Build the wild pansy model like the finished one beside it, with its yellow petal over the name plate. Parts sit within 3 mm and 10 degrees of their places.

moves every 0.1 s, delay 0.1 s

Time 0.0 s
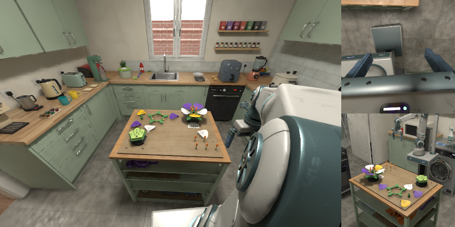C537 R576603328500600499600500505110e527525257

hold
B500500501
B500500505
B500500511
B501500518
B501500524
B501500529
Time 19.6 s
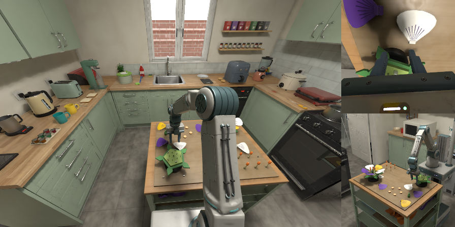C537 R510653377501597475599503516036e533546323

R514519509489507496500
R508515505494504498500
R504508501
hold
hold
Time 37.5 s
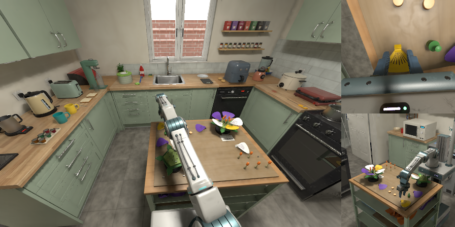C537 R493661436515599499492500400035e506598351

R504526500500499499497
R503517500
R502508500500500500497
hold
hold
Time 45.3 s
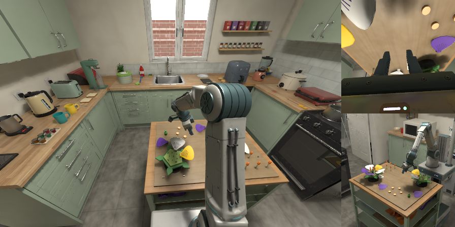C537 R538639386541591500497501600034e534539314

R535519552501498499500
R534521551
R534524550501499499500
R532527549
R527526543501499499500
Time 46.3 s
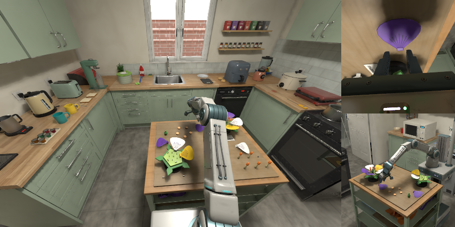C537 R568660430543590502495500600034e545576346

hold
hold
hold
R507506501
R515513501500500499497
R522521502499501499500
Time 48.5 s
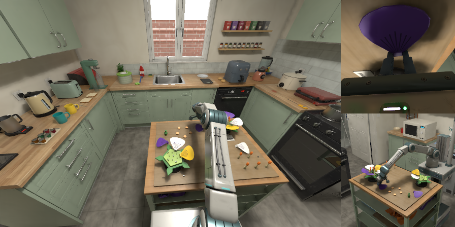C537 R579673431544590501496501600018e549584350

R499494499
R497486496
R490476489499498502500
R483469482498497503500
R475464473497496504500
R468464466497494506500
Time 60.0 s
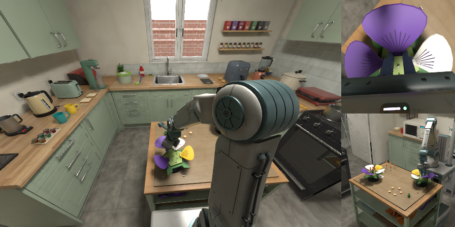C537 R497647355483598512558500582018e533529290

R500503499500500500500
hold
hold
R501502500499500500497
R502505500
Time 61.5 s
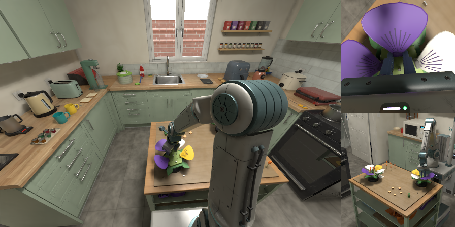C537 R497653354482598512558501582018e533530294

R499501500
R499501500500500500507
R499500500
R500500499
hold
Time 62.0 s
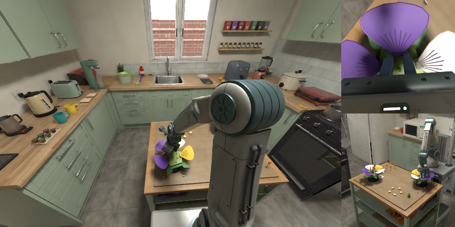C537 R497653354483598511558501581019e533530295

R501500499
hold
R501500500500500500507
hold
R501500501
R500500501
hold
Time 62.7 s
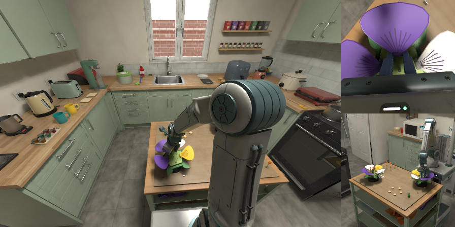C537 R497653354483598512558501581019e534530295

hold
R500499500
hold
hold
hold
R500503500500500500505
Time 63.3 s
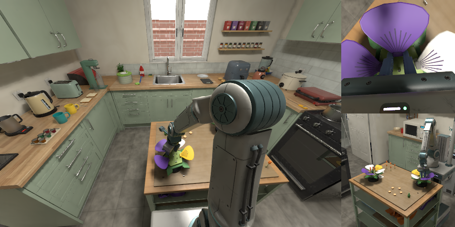C537 R497653354483598512558501581019e533530294

R500505500
R500505500
R500505500499500499510
R500504500499500499508
hold
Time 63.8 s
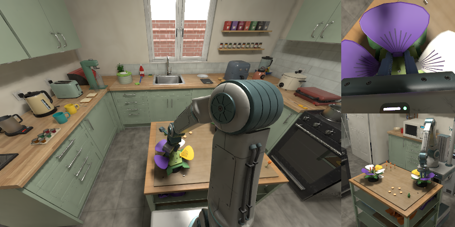C537 R497654354483598512558500581028e533530295

hold
R500499499
R501493499
R505484498
R515474501501499501500
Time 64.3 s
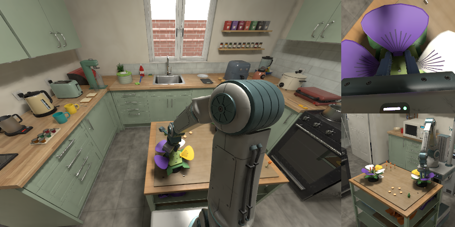C537 R498653354483598511558501581027e533530295

R527469504501498501500
R541472508500497502500
R551477511500497503507
R557485513501496503500
R559491513502496504500
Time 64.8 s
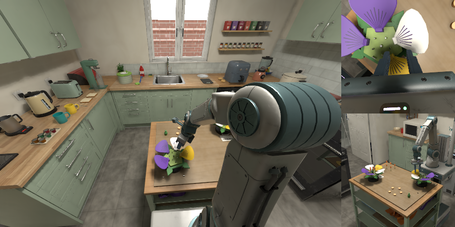C537 R517639358479597512554502584034e537527282

R559497513501495504500
R559500513501495504500
R559503513502495504500
R559505513502494504500e534510518
R559508513502494504500
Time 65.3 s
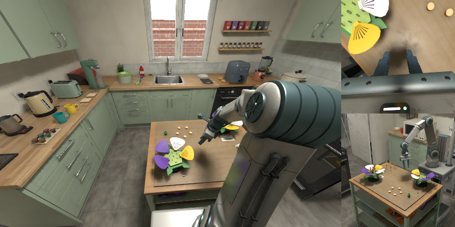C537 R549638364469594512546503589034e548529287

R559510513503495505500
R557511512503495505500
R557511512503495504500
R557513513503495504500
R557515513502495504500
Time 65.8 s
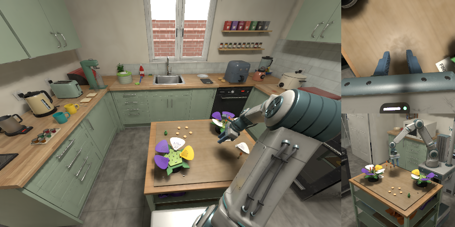C537 R580643370460591513537503593034e569538297

R557517512502495504500
R556517512503496504500
R555519512503497504500
R553520511502497503500
R546519510502498502500
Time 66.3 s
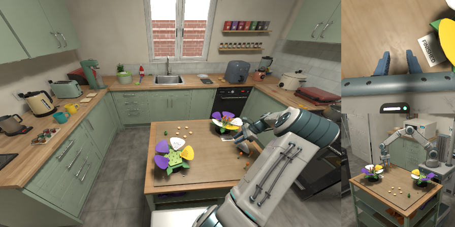C537 R611653377451586514529501596034e591557306

R538516508501499501500
R526512506501499501500
R516509504
R508504502
hold
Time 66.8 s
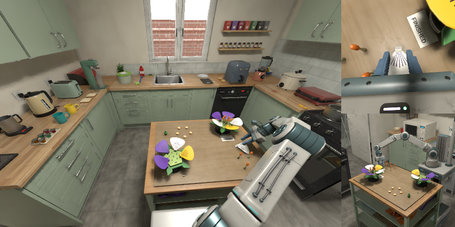C537 R626660380449585514526500596034e602574311

hold
hold
R496508501
R491516502500500500497
R486523503500500501500
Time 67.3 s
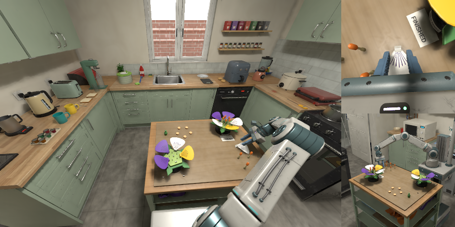C537 R626662380449585514526500596034e603575312

R485526504
R487523503499500500497
R491515502
R496507501500500500500
hold
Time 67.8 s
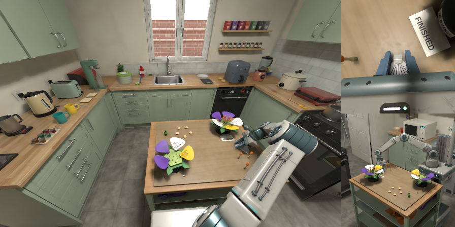C537 R619673381449585513526501596028e603578314

hold
R500499500500500500497
R500499500500500500496
hold
R500500499500500500497
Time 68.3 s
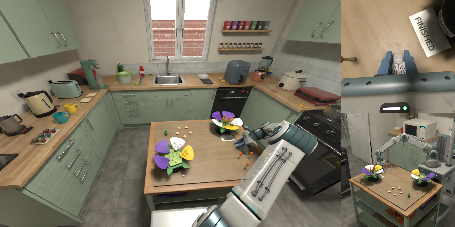C537 R619673382448585513526501596024e603578314

hold
R500500500500500500497
hold
hold
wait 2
R500493500
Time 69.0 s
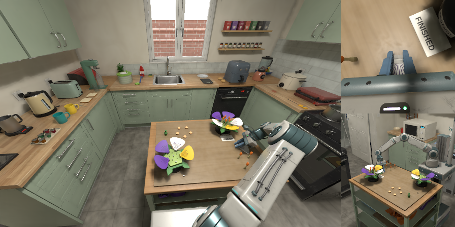C537 R619673382448585513526501596019e603578314

R499483500500501499500
R498470499499502499500
R496458498497504498500
R491447496496506497500
R485441494495507497500
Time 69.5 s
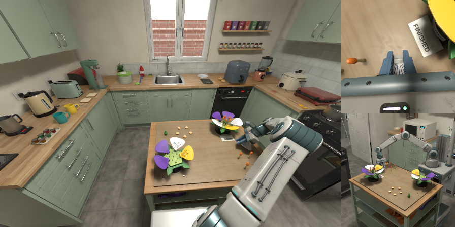C537 R619661381450586513530502596019e599571312

R477441491494508496500
R470445489493509496500
R462450486493510495500
R456457484493511495500
R450465482493512494500
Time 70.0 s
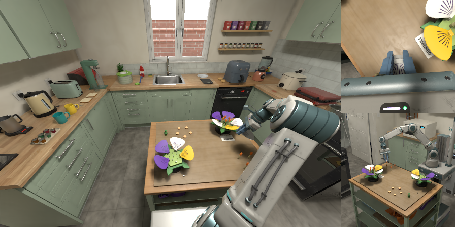C537 R605631376459591511545510589019e580547303

R446473481493512494500
R443480479494513494500
R442487478494513494500
R441494478494513494500
R441499479494514493500
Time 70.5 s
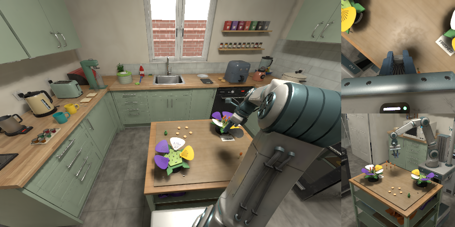C537 R576618366472596508566513574019e554530288

R441504479495514493500
R440509478495513494500
R441514478496513494500
R443519480496512494500
R444524480497512495500
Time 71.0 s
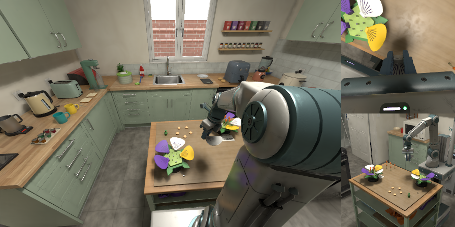C537 R544621355487599504584509554019e537525274

R446528481498511495500
R449532482498510495500
R453536483498509496500
R462536487498507497500
R471532490499505498500
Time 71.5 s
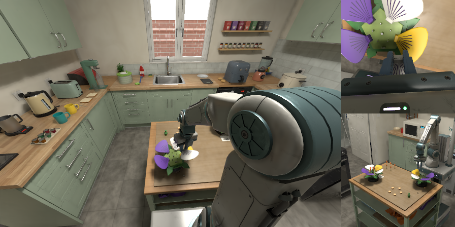C537 R516637345498600501593502537019e533526275

R483524494
R492517497500502500500
R498509499
hold
hold
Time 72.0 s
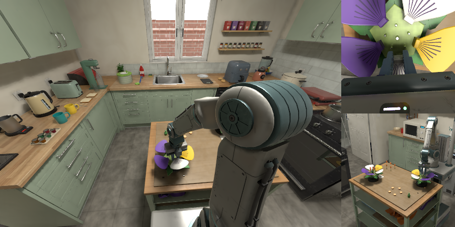C537 R507649342500600500595500531019e533528286

hold
hold
R501502499500500500497
R502504498
R502504499499499500500
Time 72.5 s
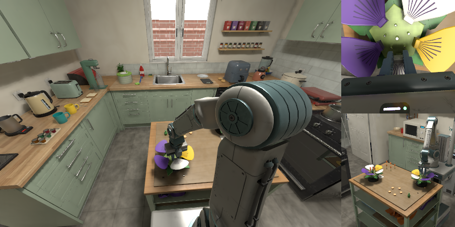C537 R507650341500600500595500531019e533528286

R501504500
R500505500
R500505500
R500505500
R500505500
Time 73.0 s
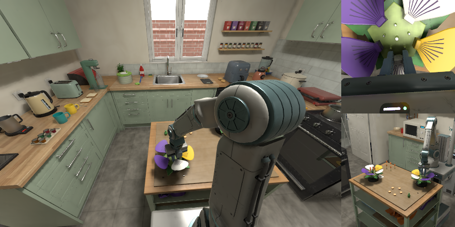C537 R507652341500600499595500532018e534528288

hold
hold
hold
R500504500500500500495
R500507500
R500506500
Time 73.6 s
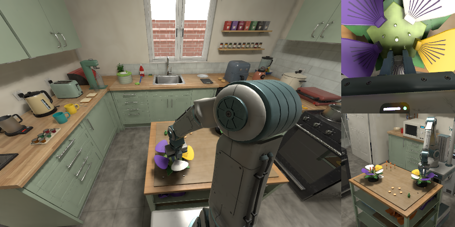C537 R507653341500600499595500532018e534529289

R500505500500500500510
R501502500500500500509
hold
hold
R500498500
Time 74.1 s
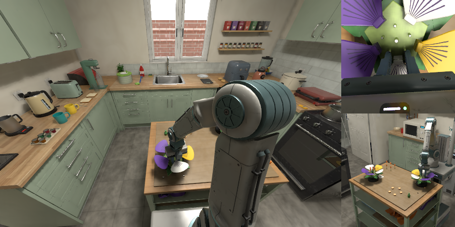C537 R507655341500600499595500532027e534529291

R500492500
R499484503
R496477514
R493472529
R490474542500499500500
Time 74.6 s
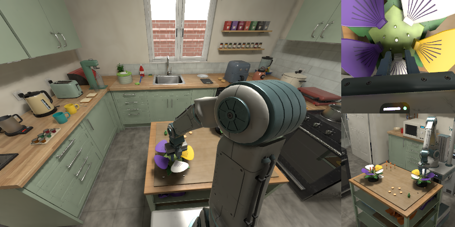C537 R507649344500600499595500532027e534528288

R488477551500498500517
R487481555500497500500
R487486557500497500500e504518543
R487493558500497500500
R487499559501498500500
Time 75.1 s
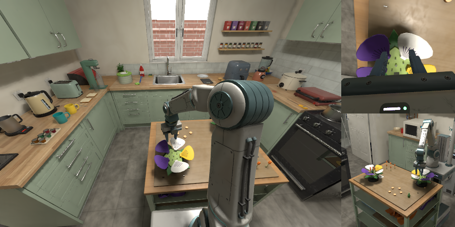C537 R501637370500600499593500536044e535534303

R485508558501497500500
R486516556501497500500
R488526552501498500500
R490533546501498500500
R492535535
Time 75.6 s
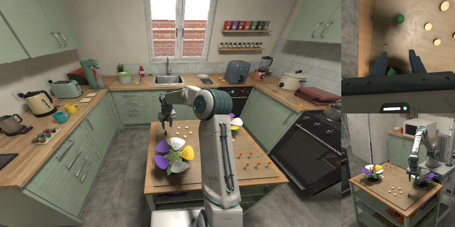C537 R494643401500600499592500540044e531551329

R493533525
R496526515501499500500
R497517508
R499508503
hold
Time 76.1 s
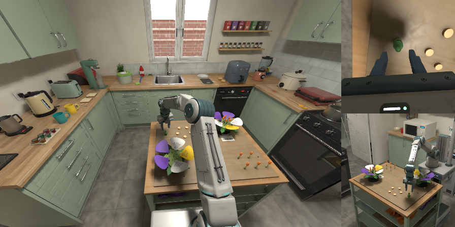C537 R491658413501600499591500542044e527566341

hold
hold
R501507500
R501515500500500500496
R500522500
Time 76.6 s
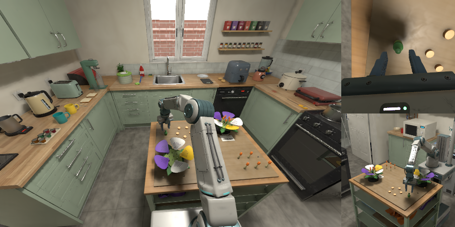C537 R491660413501600500591500542044e527566341

R500525500
R500522500500500500496
R500515500
hold
R500502499
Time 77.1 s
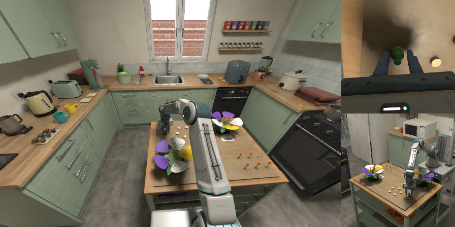C537 R491671413501600499591500542036e526571344

hold
R500500500500500501496
hold
R500500500500500500496
hold
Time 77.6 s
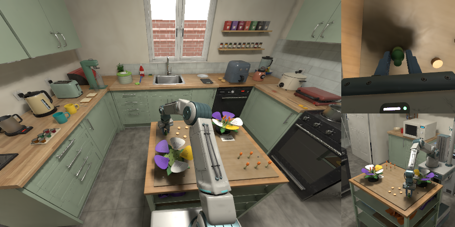C537 R491672413500600499591500542032e527571344

R500499500500500500496
R500499500
R500500500500500500496
hold
R500500500
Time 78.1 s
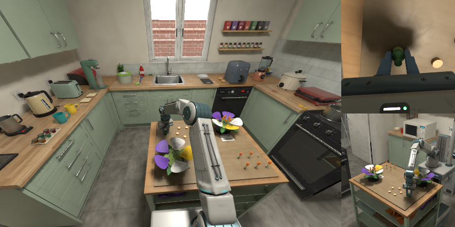C537 R491672413500600499591500542026e527571344

hold
hold
R500493500
R500485499
R501476495e506487492
R503470489
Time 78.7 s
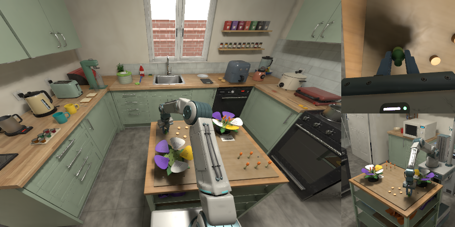C537 R491667413500600499591500542026e527570343

R506461480
R507455469
R508454460
R510458455
R511464450
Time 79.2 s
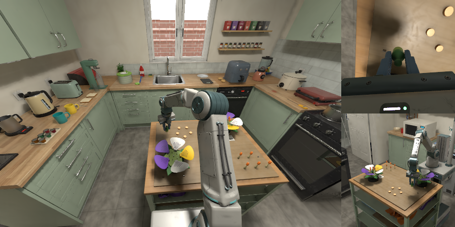C537 R494645398500600500591500542026e532552330

R512470446
R512478442
R513487440
R513500441500500500500
R512512444
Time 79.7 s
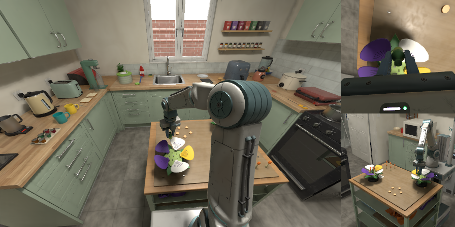C537 R501633368500600500591500542026e535533302

R510522456
R507526470
R504523484
R501517493
R500509497
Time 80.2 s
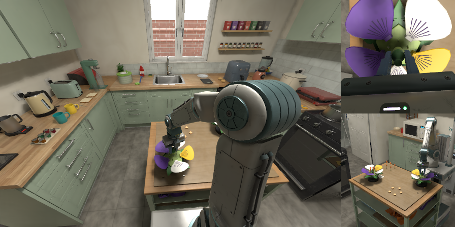C537 R504644350500600500591500542026e534529289

hold
hold
hold
R501503500
R502506499
R502506499
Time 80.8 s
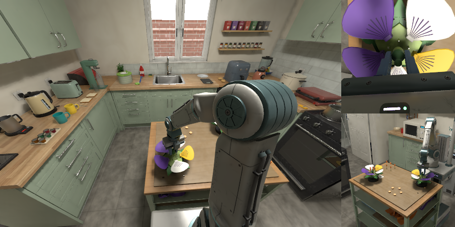C537 R504646350500600500591500542026e534529291

R501504499
R500504499
R500504500
R500503500
R500503500
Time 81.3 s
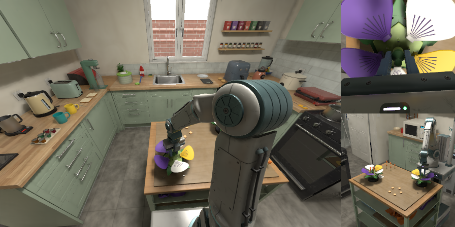C537 R505649349500600500591500542026e534530293

hold
hold
hold
R500503500499500500505
R500506500
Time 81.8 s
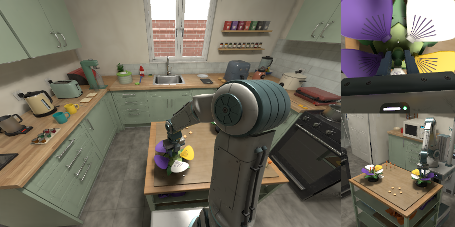C537 R505650349500600500591500542026e534530293

R500506501
R500503500501500500510
R500502501501500500508
R500502501
hold
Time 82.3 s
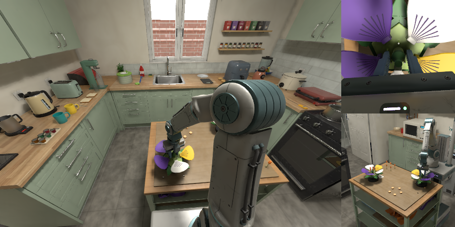C537 R505652349500600500591500542034e534530295

R501499500
R501492500
R500483500
R501472499500499500500
R504464500500498500500
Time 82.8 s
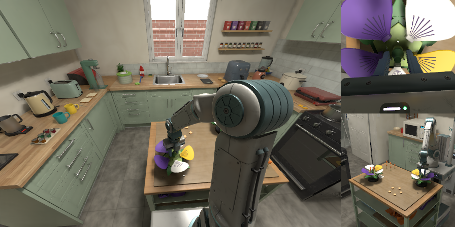C537 R505647349500600500591500542034e534529292

R516458501500497500500
R531458502499496500500
R546469504499494500500
R556484505500493500496
R561496506500492500500
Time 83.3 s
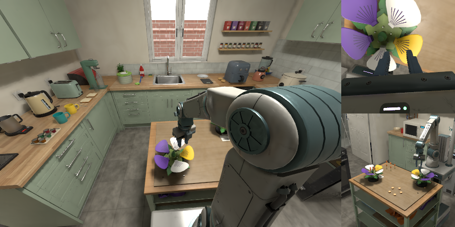C537 R520628351500600500587501549033e534526276

R562504505500491499500
R562510505500491499500
R561513505500491499500
R561515505500491499500
R560517506500491499500e525506519
